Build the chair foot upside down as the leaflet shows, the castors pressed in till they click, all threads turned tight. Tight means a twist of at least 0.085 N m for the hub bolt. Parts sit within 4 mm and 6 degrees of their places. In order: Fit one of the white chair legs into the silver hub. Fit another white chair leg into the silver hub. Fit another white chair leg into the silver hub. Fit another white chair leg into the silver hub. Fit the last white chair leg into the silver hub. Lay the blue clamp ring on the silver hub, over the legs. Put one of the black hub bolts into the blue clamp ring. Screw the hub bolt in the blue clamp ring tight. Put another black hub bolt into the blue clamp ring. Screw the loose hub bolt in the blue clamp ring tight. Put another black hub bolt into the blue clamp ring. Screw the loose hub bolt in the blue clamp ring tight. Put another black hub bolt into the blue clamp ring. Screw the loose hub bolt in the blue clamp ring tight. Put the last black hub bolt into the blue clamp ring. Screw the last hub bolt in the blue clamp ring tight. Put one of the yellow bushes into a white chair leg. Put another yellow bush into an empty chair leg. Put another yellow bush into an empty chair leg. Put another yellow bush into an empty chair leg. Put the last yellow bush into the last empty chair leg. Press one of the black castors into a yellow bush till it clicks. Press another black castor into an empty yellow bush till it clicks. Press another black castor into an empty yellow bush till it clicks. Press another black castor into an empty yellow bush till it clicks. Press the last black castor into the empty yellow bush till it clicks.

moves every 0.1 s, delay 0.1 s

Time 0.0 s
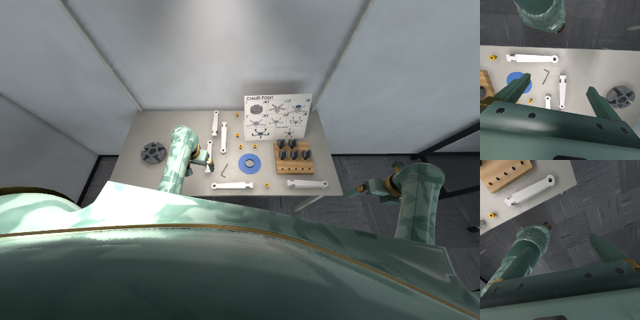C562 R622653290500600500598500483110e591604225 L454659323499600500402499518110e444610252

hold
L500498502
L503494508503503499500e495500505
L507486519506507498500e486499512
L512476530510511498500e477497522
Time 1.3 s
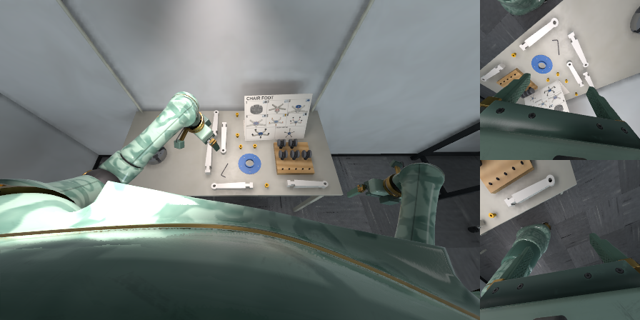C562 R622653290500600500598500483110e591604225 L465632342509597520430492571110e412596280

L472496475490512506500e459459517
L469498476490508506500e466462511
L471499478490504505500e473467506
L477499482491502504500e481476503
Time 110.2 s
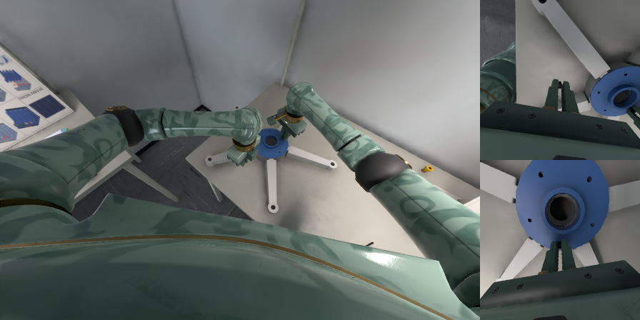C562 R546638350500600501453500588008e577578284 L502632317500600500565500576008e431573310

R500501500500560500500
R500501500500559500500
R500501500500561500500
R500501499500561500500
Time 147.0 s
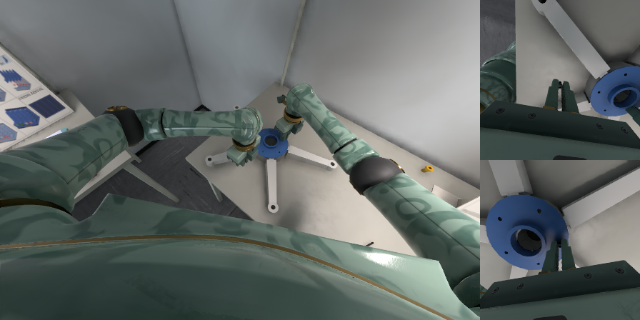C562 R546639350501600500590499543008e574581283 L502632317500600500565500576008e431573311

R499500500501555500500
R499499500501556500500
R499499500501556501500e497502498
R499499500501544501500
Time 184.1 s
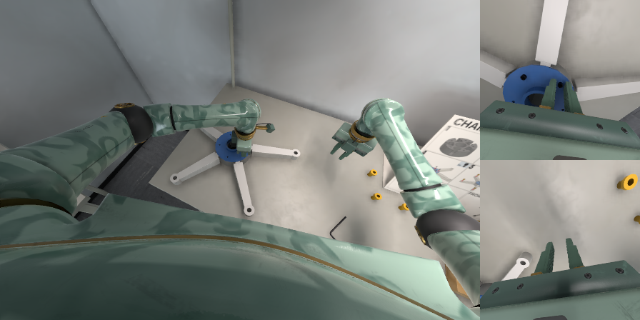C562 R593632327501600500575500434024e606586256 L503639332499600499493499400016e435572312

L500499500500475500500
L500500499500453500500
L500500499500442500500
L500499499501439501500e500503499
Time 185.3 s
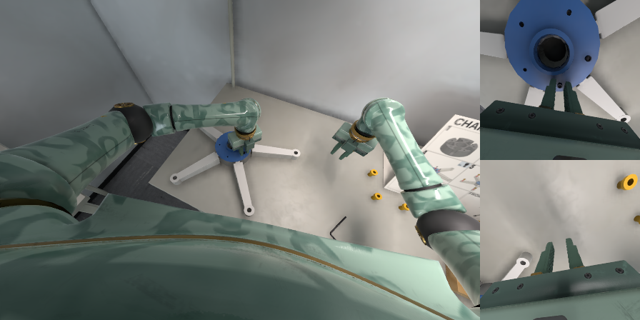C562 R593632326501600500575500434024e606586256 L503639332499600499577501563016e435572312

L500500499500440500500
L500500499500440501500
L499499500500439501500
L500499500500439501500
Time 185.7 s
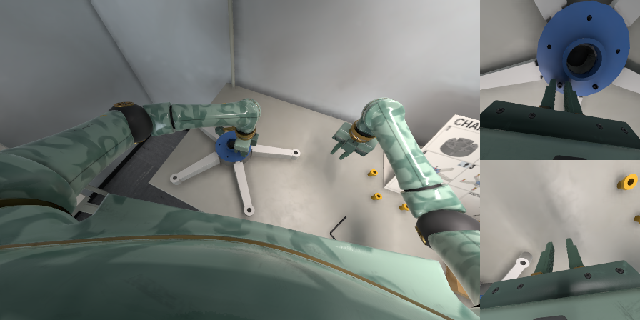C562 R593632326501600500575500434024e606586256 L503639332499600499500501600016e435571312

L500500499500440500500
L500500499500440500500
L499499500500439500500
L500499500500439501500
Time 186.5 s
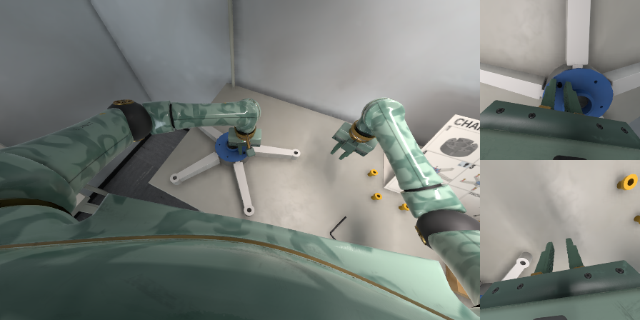C562 R593632326501600500575500434024e606586256 L503639332499600499400499493016e435570313

L500499500500439500500
L500500499500442500500
L500500500500464500500
L500500500500486500500
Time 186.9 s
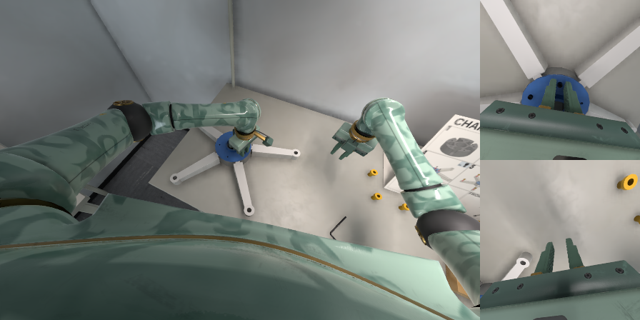C562 R593632326501600500575500434024e606586256 L503639332499600500440499420016e435571312

hold
hold
L500499499500501500484
hold
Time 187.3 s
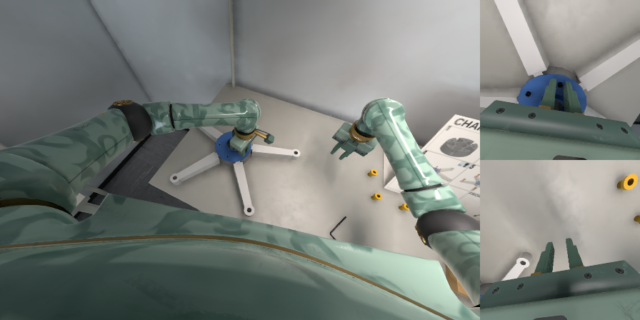C562 R593632326501600500575500434024e606586256 L503639332499600500441499419011e435571312

L500499500500500500500
hold
L500499500500504500500
L500499500500524500500
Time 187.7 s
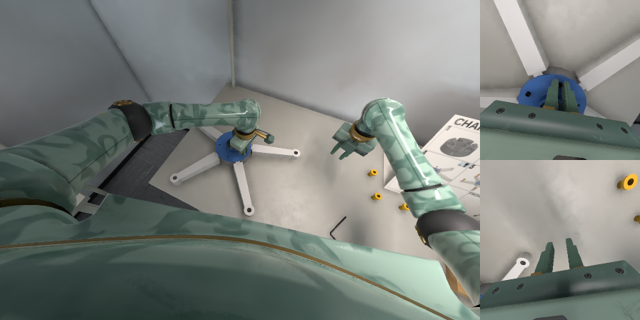C562 R593632326501600500575500434024e606586256 L503639332499600499440499420009e435571313

L500499500500546500500
L500499500500558500500
L499499500500560499500
L499499500500561499500
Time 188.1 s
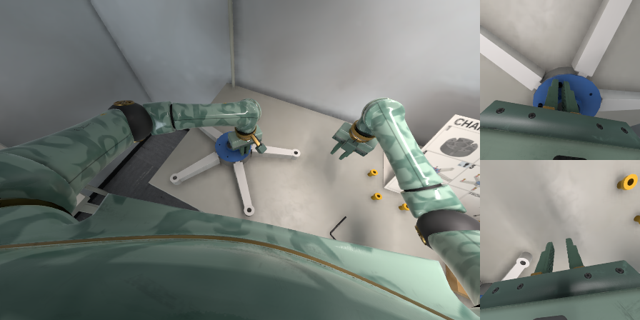C562 R593632326501600500575500434024e606586256 L503639332499600500401499483009e435571312

L499499500500561500500
L499499500500560500500
L499499500500561500500
L499500500500561500500
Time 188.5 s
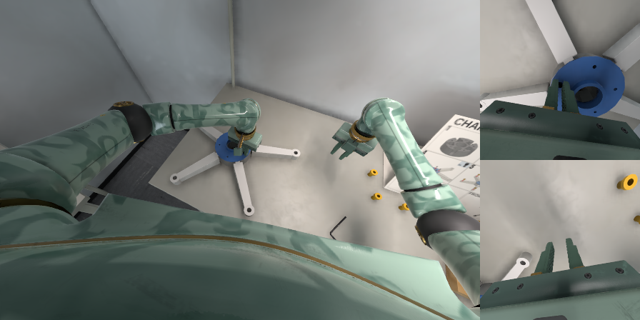C562 R593632326501600500575500434024e606586256 L503639332499600499425500566009e435571312

L499500500500560500500
L499499500500560500500
L499499500500561500500
L499499500500561500500
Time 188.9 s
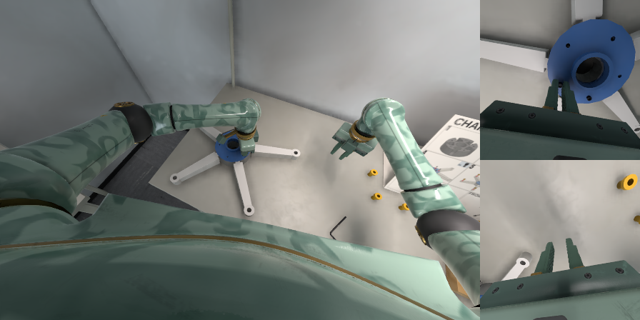C562 R593632326501600500575500434024e606586256 L503639332499600499502501600009e435572312

L499499500500560500500
L499500500500561499500
L499500500500560499500
L499499500500561500500
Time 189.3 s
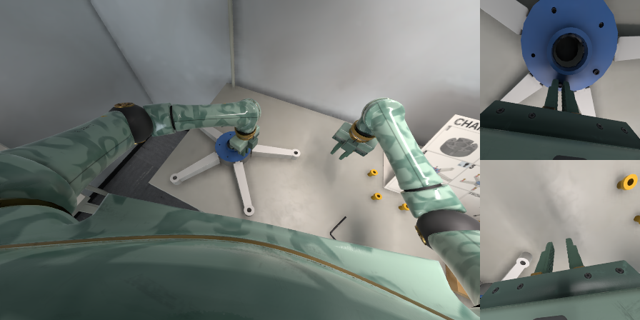C562 R593632327501600501575500434024e606586256 L503639332500600499578501562009e435572312

L499499500501561500500
L499499500501561500500
L499499500500560499500
L499499500500561499500
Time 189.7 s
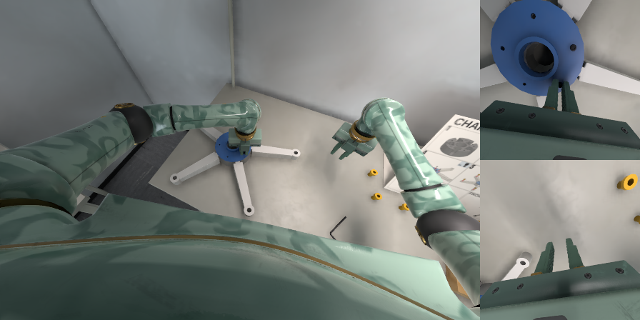C562 R593632326501600500575500434024e606586256 L503639332499600499598501479009e435572312

L499500500500560500500
L499499500500560500500
L499499500500561500500
L500499500500561499500
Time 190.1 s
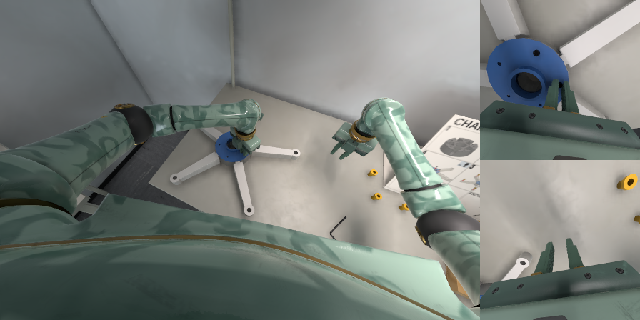C562 R593632326501600500575500434024e606586256 L503639332499600500546500411009e435572312

L500499500500557499500
L500499500500536500500
L500499500500514500510
L500499500500503500507
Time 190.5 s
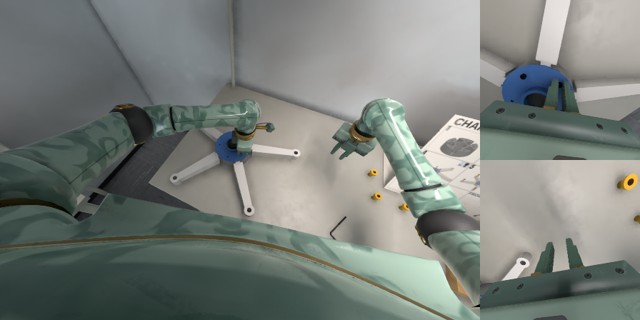C562 R593632326501600500575500434024e606586256 L503639332499600500493500400009e435572311

hold
hold
L500500499500495500500
L500500499500475500500
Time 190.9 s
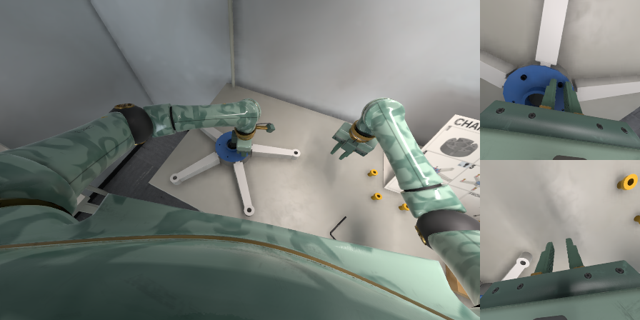C562 R593632326501600500575500434024e606586256 L503639332499600500495500400016e435572311

L499500500500453500500
L499500500500442500500
L500499500500440501500
L500499499500439501500
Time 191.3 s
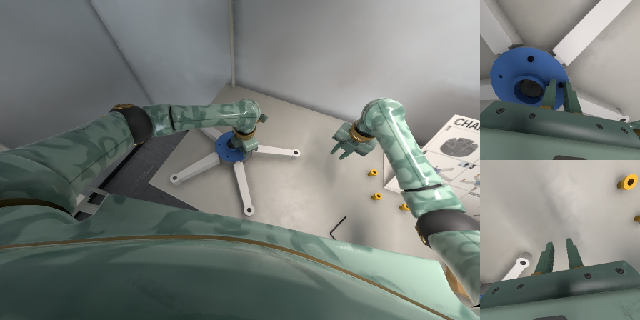C562 R593632326501600500575500434024e606586256 L503639332499600499565500424016e435572312

L500499499500440500500
L500500499500440500500
L500500500500439501500
L500500500500440501500
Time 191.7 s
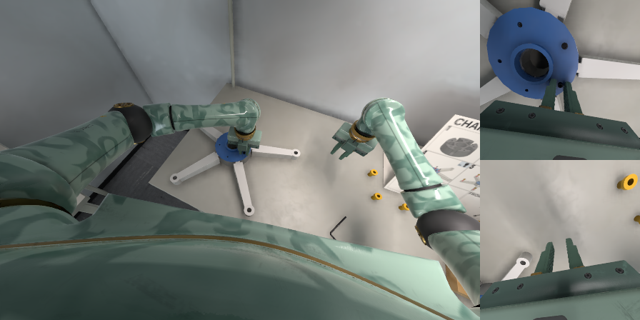C562 R593632326501600500575500434024e606586256 L503639332499600499600501502016e435572312

L500500500500440501500
L499500499500439501500
L499499499501440501500
L500499499501440500500
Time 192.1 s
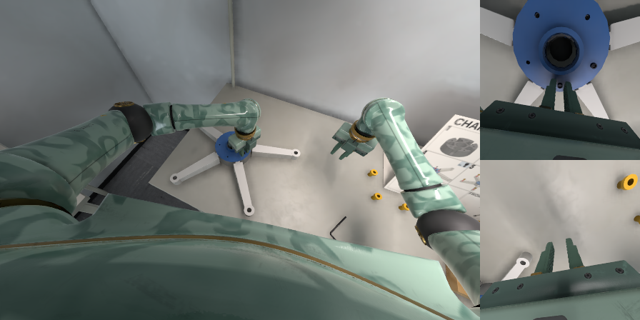C562 R593632326501600500575500434024e606586256 L503639332499600499570501571016e435571312

L500499500500439500500
L500500500500439500500e501502498
L500500500500439500500
L500500499500440500500
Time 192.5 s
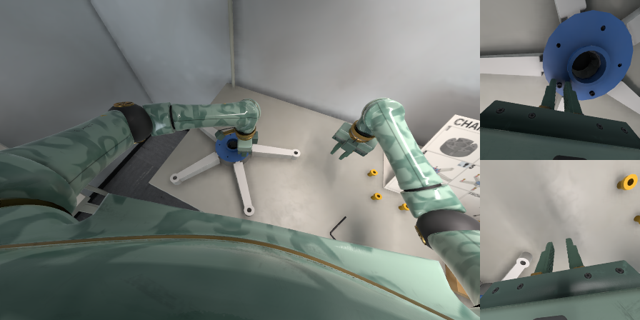C562 R593632327501600500575500434024e606586256 L503640332499600500479500598016e435572312

L500499500500439501500
L500499500500439501500
L500500500500440500500
L499500499500440500500
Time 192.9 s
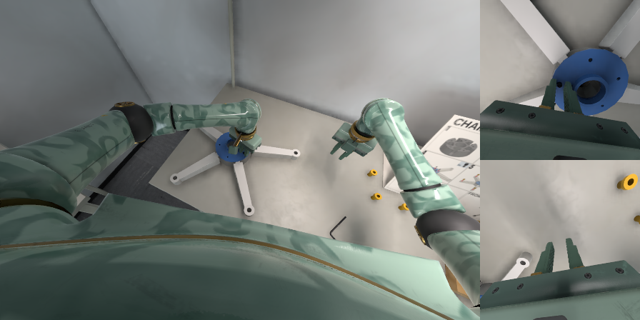C562 R593632327501600500575500434024e606586256 L503640332499600500417499556016e435571312

L499499499500439500500
L500499500500440500500
L500500500500439500500
L500500499500439500500
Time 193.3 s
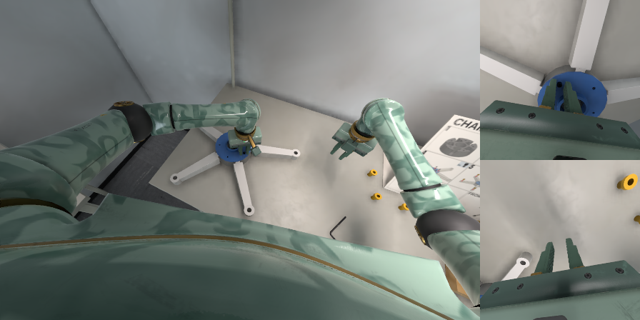C562 R593632327501600500575500434024e606586256 L503640332499600499404499472016e435571312

L500499499500443500500
L500499500500464500500
L500499500500486500500
hold
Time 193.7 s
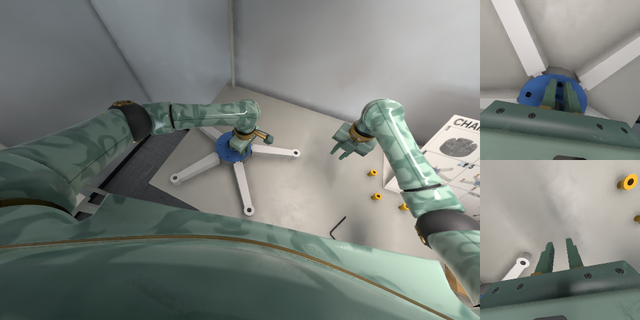C562 R593632327501600500575500434024e606586256 L503640332500600499441499419016e435571312

hold
L500500499500501500484
hold
hold
hold
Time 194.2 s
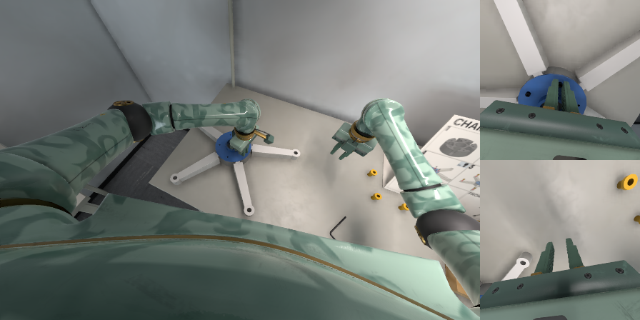C562 R593632327501600500575500434024e606586256 L503640332500600499441499419009e435571312

L500500500500504500500
L500500500500524500500
L500500500500547500500
L500500500500558500500
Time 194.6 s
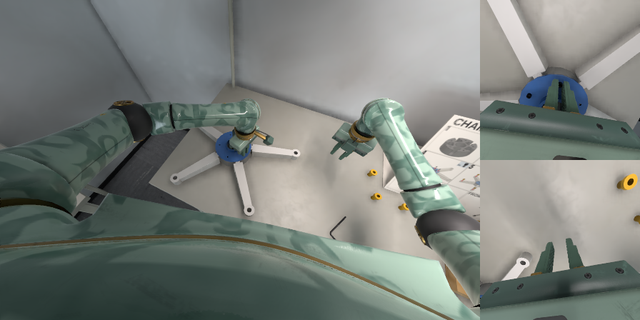C562 R593632327501600500575500434024e606586256 L503640332499600499431499428009e435571312

L500500499500560500500
L499500499500560500500
L499500499500561499500
L499500499500561499500
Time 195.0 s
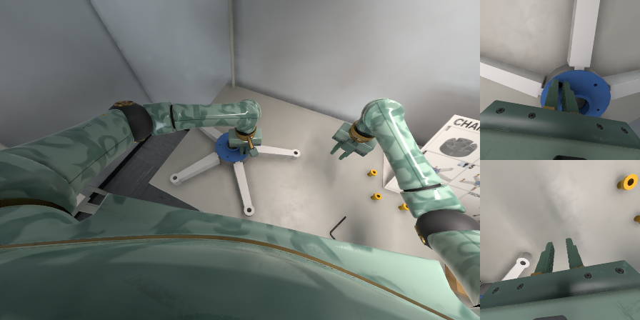C562 R593632327501600500575500434024e606586256 L503640332499600500401499516009e435571312

L499500499500560500500
L499500500500561500500
L499500500500561500500
L499500500500560500500
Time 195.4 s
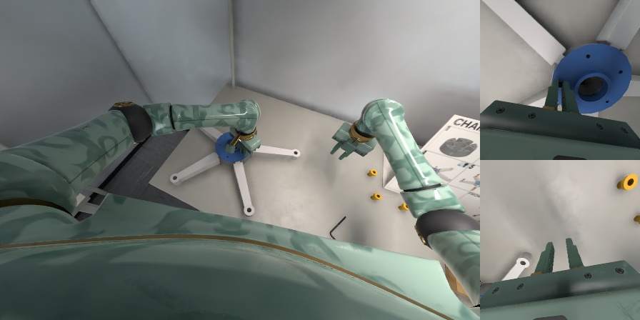C562 R593632327501600500575500434024e606586256 L503640332500600500450500587009e435572312

L499500500500560500500
L499500500500561500500
L499500500500560500500
L499500500500560500500
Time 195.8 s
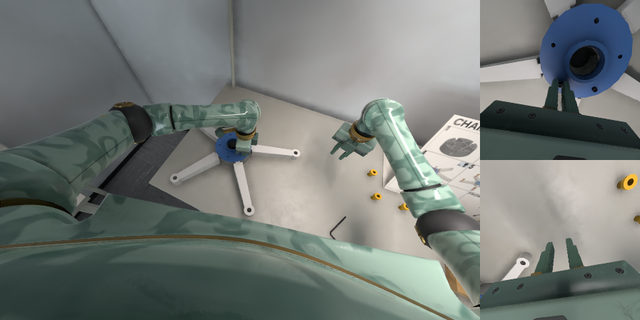C562 R593632327501600500575500434024e606586256 L503640332500600499534501594009e435572312

L499500500500561500500
L499500500500561500500
L499500500500560500500
L499500501500560499500
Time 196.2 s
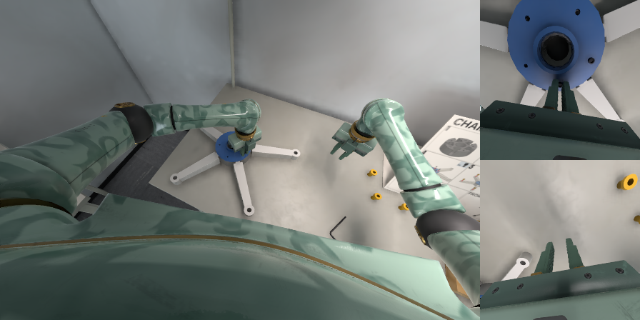C562 R593632327501600500575500434024e606586256 L503640332499600499594501533009e435572312

L499500501500561499500
L499500501500561499500
L499500501501560500500
L500500501501560499500
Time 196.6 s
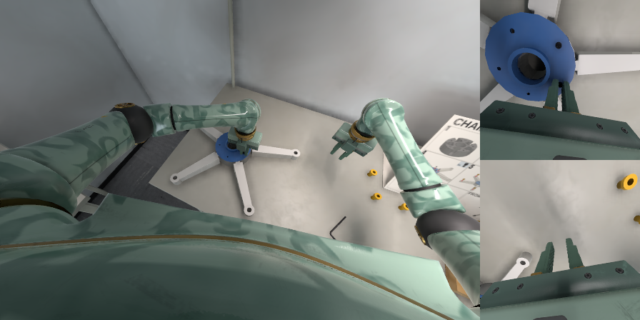C562 R593632327501600501575500434024e606586256 L503640332499600499591500458009e435572312

L500500500500561499500
L500500500500561500500
L500500500500557500500
L500500500500536500500
